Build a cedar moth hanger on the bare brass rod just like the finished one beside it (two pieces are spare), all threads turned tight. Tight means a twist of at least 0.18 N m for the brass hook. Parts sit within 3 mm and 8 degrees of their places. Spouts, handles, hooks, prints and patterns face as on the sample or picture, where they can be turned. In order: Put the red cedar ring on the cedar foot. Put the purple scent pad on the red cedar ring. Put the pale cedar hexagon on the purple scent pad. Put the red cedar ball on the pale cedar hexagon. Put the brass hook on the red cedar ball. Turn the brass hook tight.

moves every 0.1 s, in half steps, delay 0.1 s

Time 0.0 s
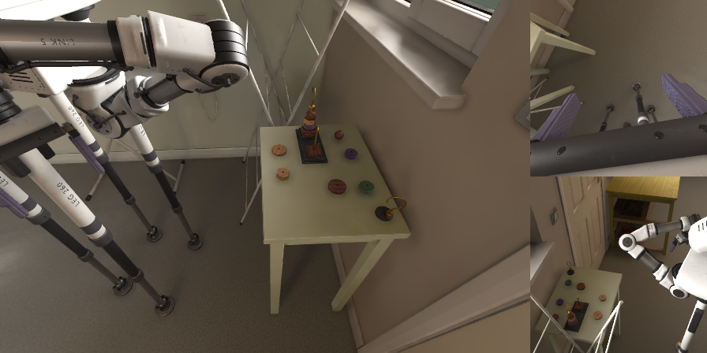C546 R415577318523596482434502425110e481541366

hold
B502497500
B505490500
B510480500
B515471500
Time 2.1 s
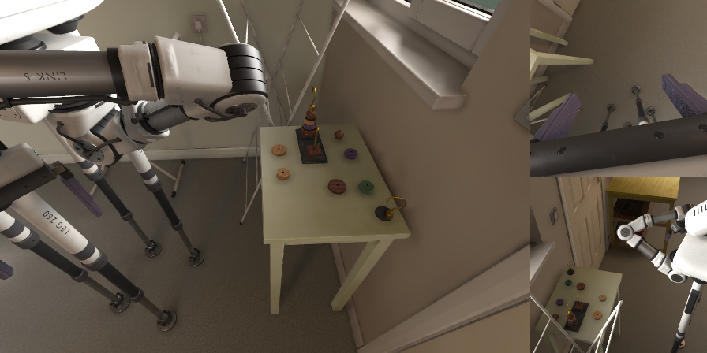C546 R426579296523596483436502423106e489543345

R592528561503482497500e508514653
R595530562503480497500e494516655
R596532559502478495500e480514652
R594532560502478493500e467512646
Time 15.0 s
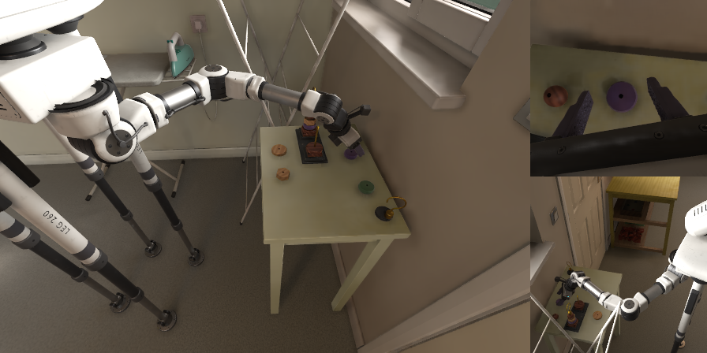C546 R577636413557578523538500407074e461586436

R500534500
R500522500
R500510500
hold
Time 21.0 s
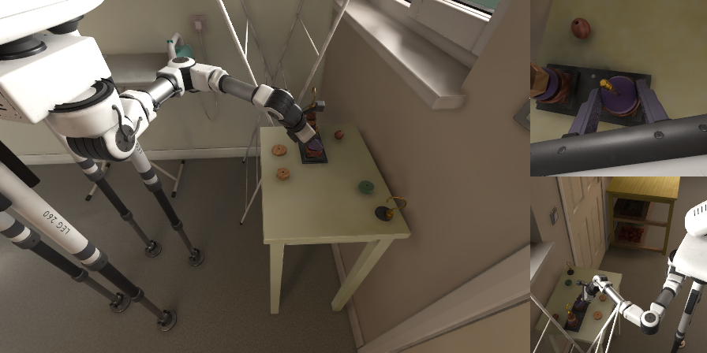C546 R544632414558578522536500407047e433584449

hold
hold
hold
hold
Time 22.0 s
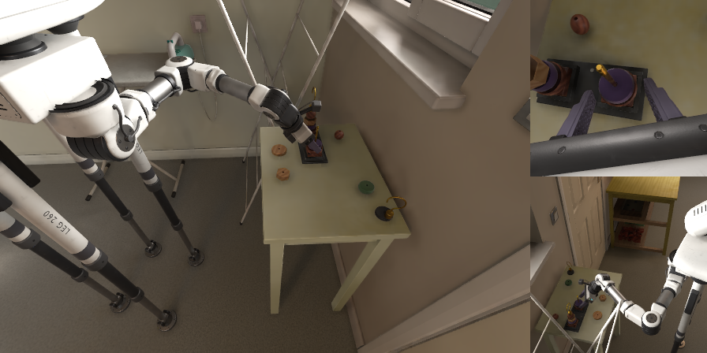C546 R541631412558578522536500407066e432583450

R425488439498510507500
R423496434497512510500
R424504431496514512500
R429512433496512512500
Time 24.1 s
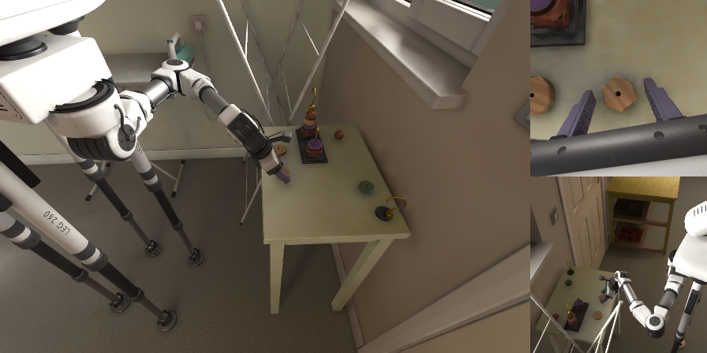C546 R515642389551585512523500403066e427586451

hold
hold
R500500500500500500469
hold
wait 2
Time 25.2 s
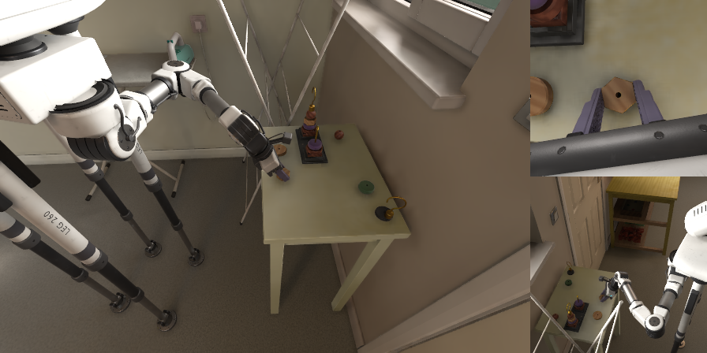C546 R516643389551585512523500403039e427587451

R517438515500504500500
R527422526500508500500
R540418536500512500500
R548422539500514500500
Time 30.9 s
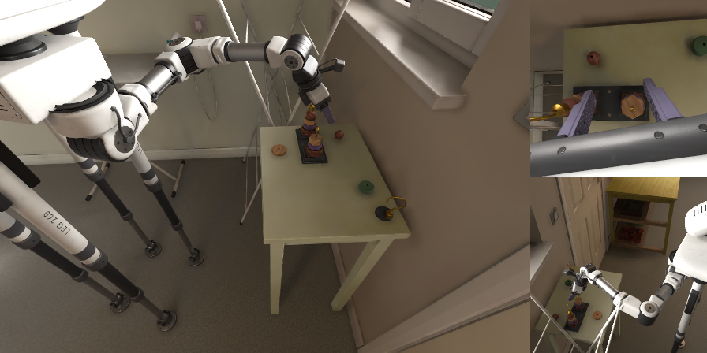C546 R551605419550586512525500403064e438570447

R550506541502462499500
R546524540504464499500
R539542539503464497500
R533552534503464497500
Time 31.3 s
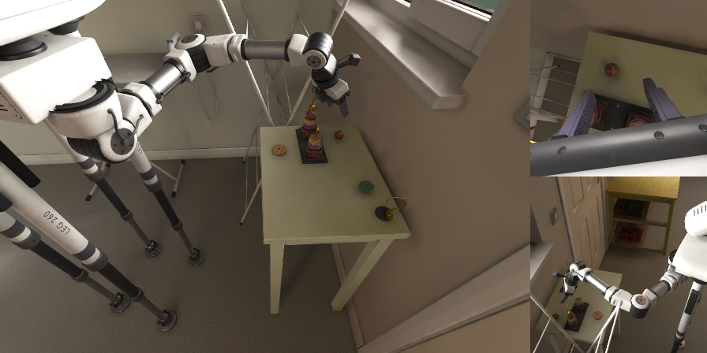C546 R560606426545586524547500412064e449566442

R528562532504464494500
R525566531504464494500
R522570528504468494500
R518568523504474494500
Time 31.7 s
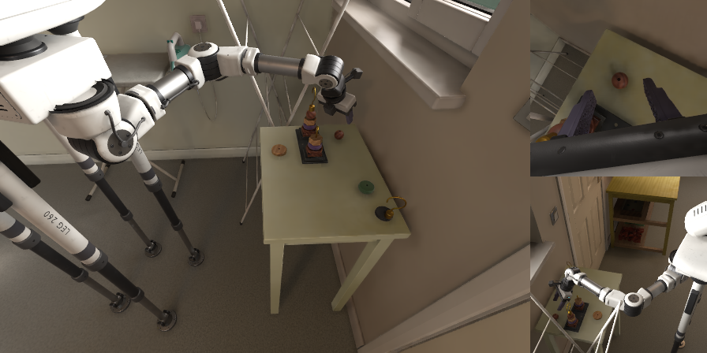C546 R567618433540584537568500427064e457571438

R511554517503486497500
R506538510502494499500
R504518505
hold
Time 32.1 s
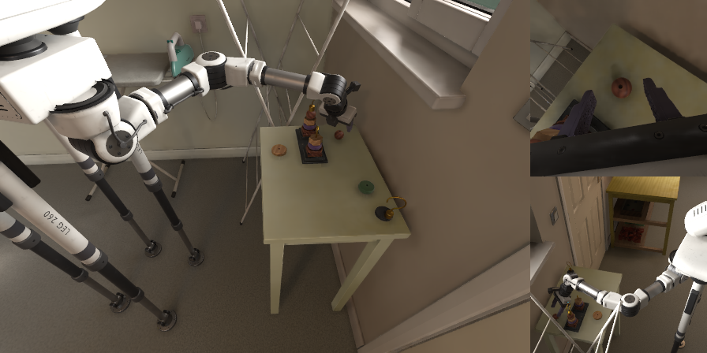C546 R570630437537582544577500436064e461576436

R500500500
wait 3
R504516505
R508532510
R511546513
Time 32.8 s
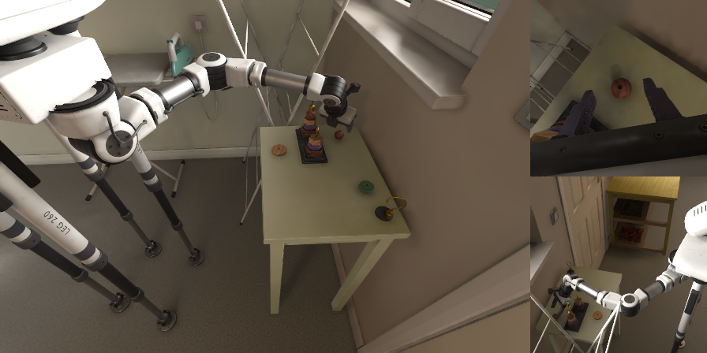C546 R570630437537582544577500436064e461577436

R511548511
R507542508
R505528507499500498500
R501514504
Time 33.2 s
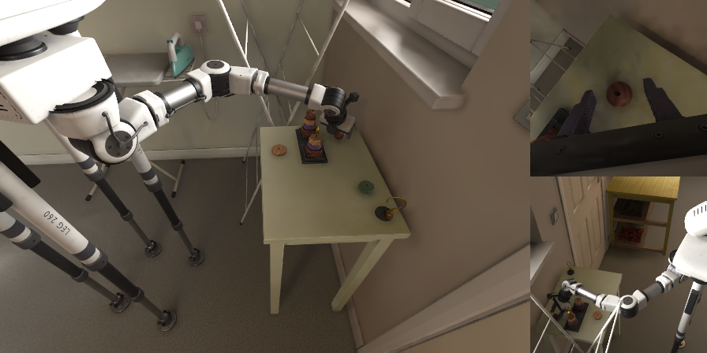C546 R572640439536582544577500436064e463582435

hold
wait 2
R500500500500500500466
hold
hold
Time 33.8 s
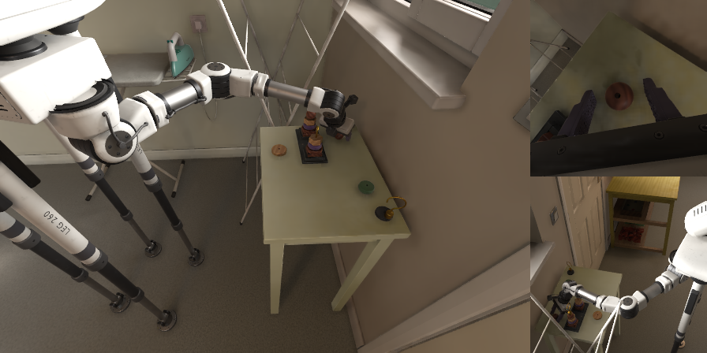C546 R572642440537582543577499436064e463584435

hold
hold
hold
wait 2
R500488500
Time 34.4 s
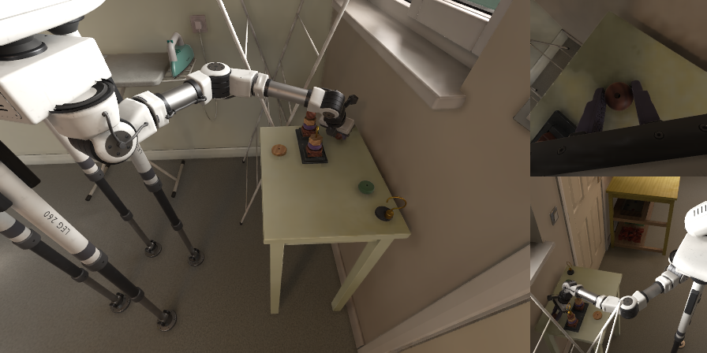C546 R572643440537582543577499436035e463584435

R500470500
R499442498500504500500
R497418497500508500500
R493400494500512500500
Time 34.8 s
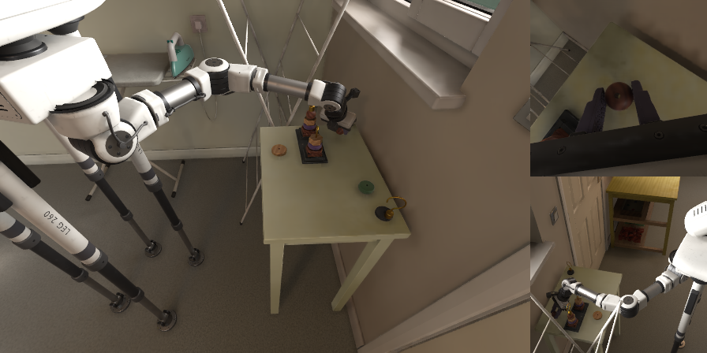C546 R572634440538582543575499434035e462581436

R491394488500516500500
R485396482500518500500
R477400475500520500500
R463412465500520500500
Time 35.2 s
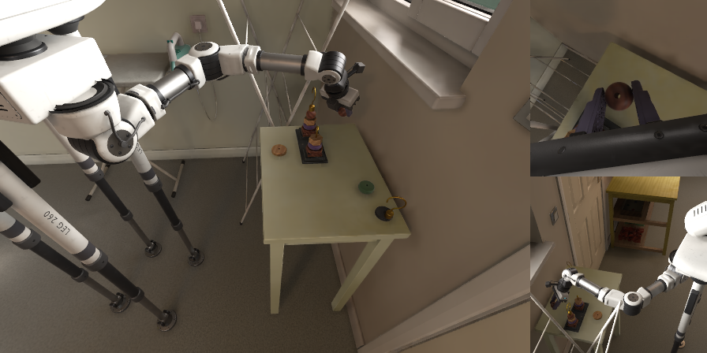C546 R569613437543582538567499426035e458570438

R448430449500520500500
R436460439501520502500
R429494433499518503500
R430520437498516501500
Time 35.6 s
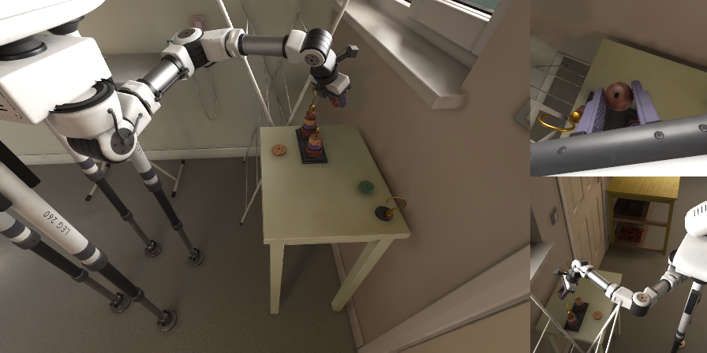C546 R558600426548582532556500417035e448562442

R438536445498512501500
R453536456
R467530470500502500500
R480518482500502500500
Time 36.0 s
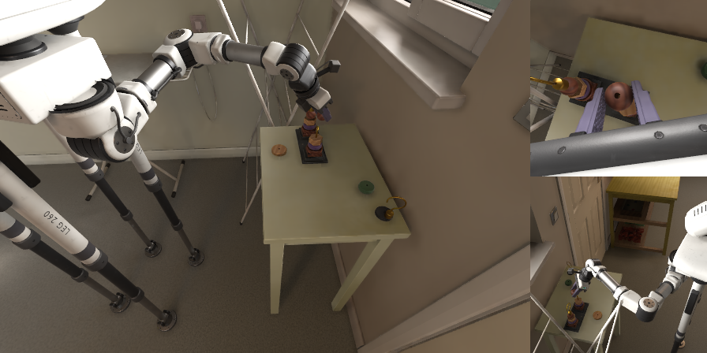C546 R546606416550582528550499413035e439564446

hold
R499502498
hold
hold
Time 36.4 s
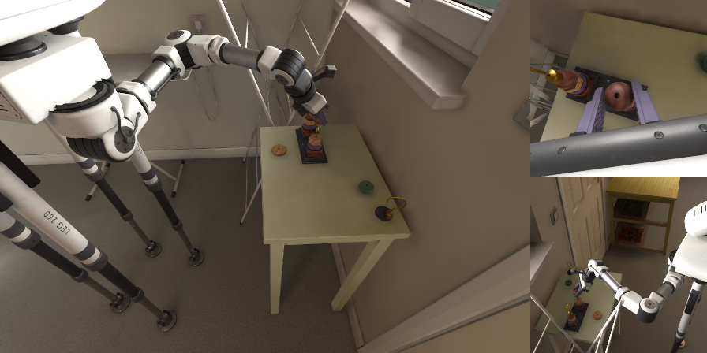C546 R544608415550582528549499413035e438565446

R500506500
R500510500
R500512500
R500508500
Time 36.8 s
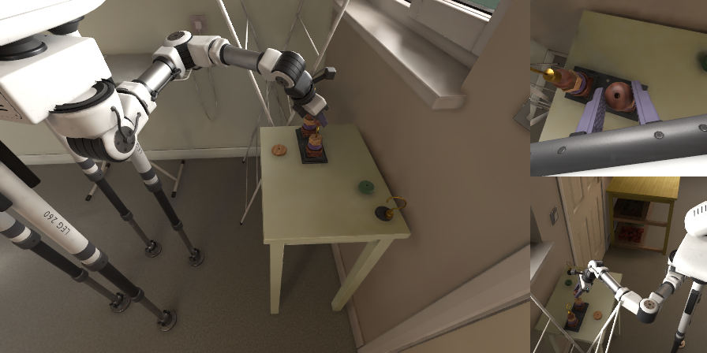C546 R544609415550582528549499413035e438565446

R500508500
R500508500
R500508500
R500508500
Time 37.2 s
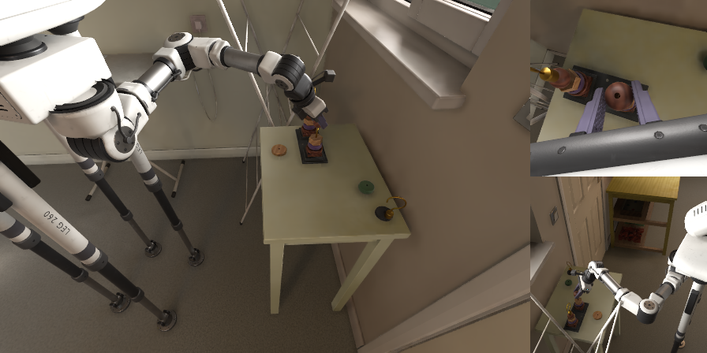C546 R544611415550582528549499413035e438566447

R500508500
R500510500
hold
hold
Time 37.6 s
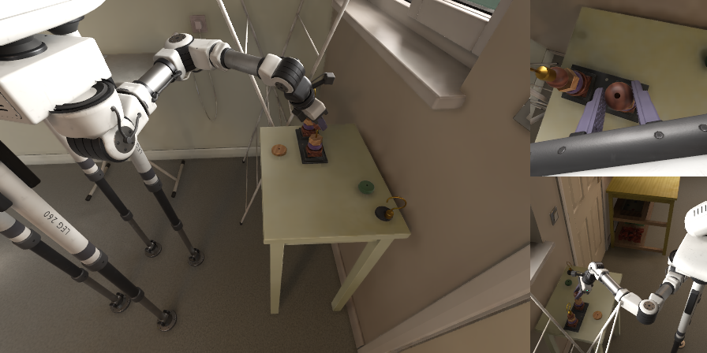C546 R544613415550582528549499413035e438567447

R500500500
hold
R500502500
R500512500
R500524500
R500534500
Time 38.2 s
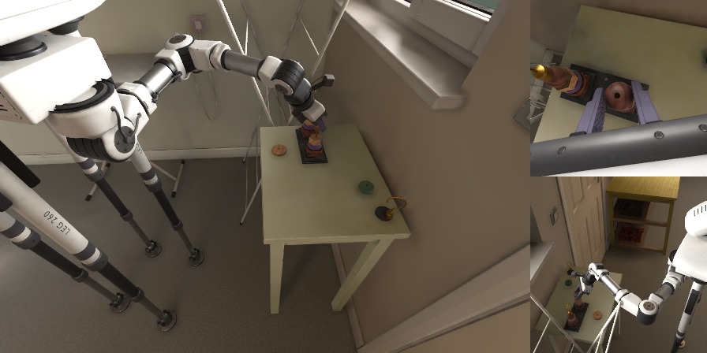C546 R544615415550582528549499413035e438568447

R500536500
R500530500
R500520500
hold
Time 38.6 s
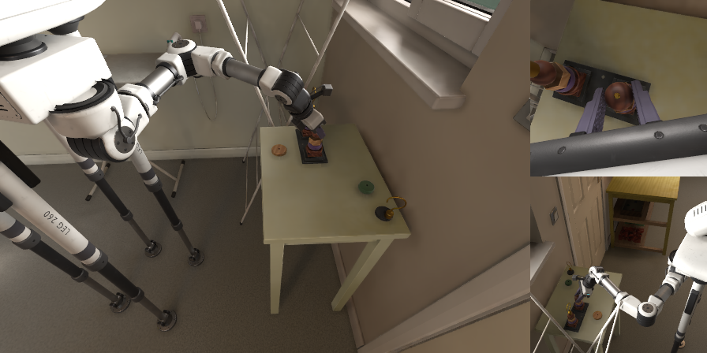C546 R544621415550582528549499413035e438571447

R500502500
hold
hold
R500502500501500502519
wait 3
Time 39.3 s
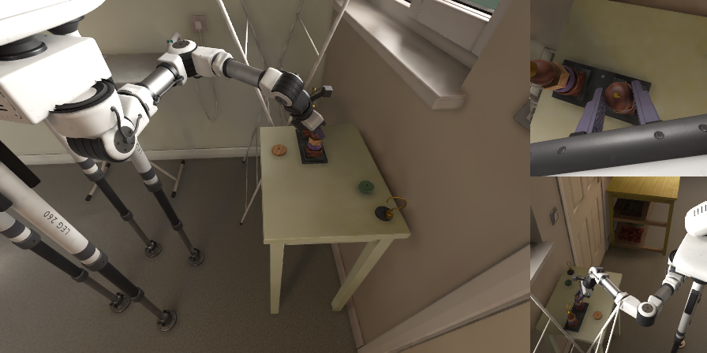C546 R544621415550582528549500413035e439571447

hold
hold
hold
hold
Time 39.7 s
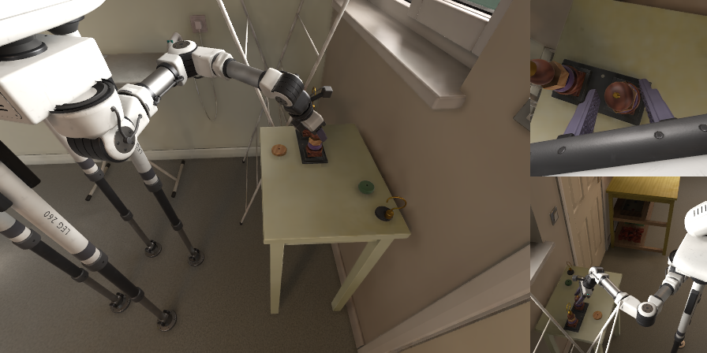C546 R544622415550582528549500413054e439572447

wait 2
R489482494
R478462487500502500500
R472440477499510503500
R477434468497518503500
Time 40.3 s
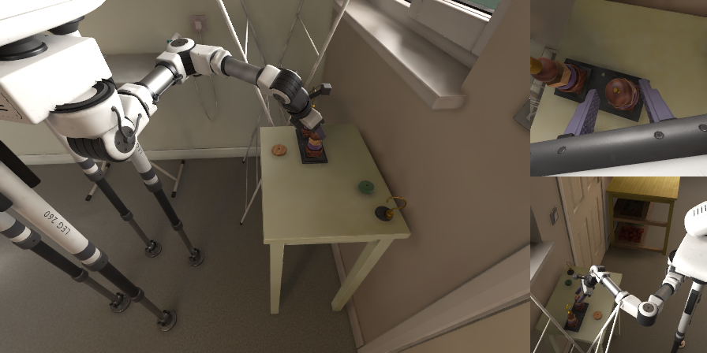C546 R542618413550582528549500413054e437570447

R508452448497524503500
R540482431498528505500
R564508415498536507500
R568518409498540507500
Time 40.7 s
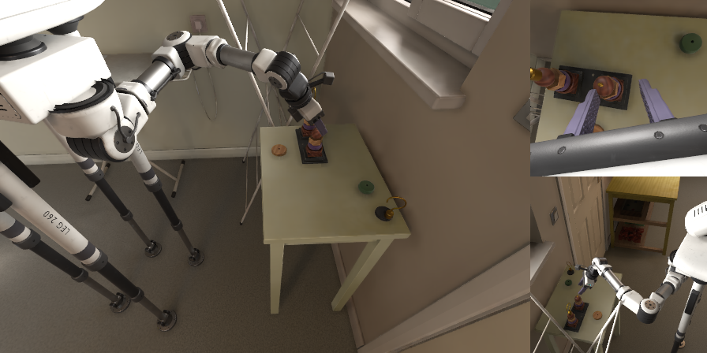C546 R541609405552583520537500407054e440565446

R568524405498544507500
R566526406498546507500
R566526406499548509500
R564524404499546509500
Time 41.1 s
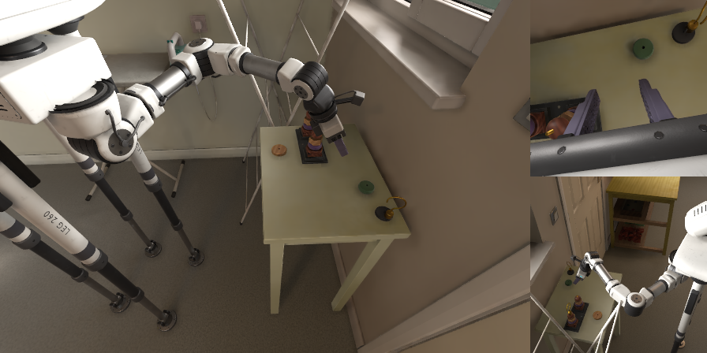C546 R557613384550587502504500400054e456569438

R563524403500544506500
R560526406500540506500
R556522412500532504500
R549518423501526504500
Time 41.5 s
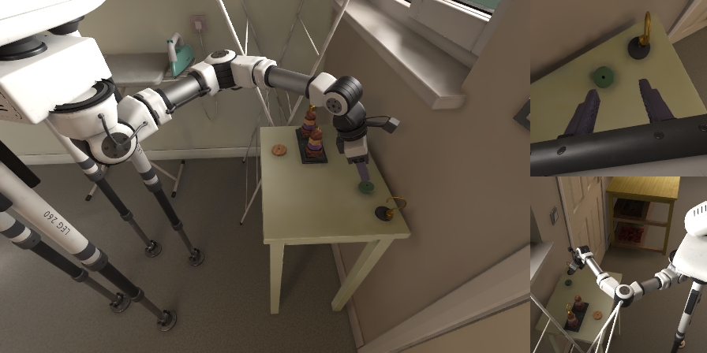C546 R570618364543590488473500404054e473573426

R537514441501518502500
R525510458500510500500
R514504480500504500500
R505500492500502500500
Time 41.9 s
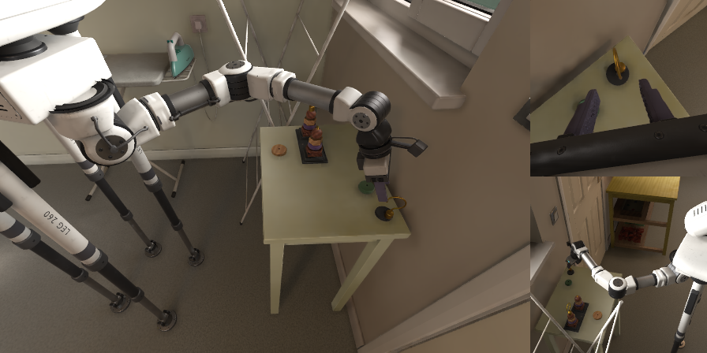C546 R577621352539591483460500408054e482575415

R500500500
hold
hold
hold
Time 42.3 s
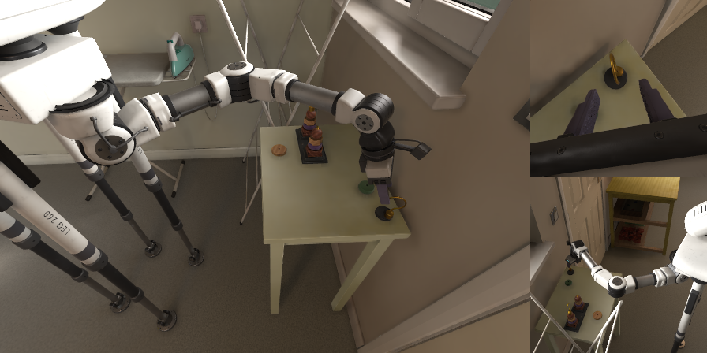C546 R578622350539590482459500409054e483575414

R506512500500500500482
R511526496
R517542493
R521548492
R521548492500498500500
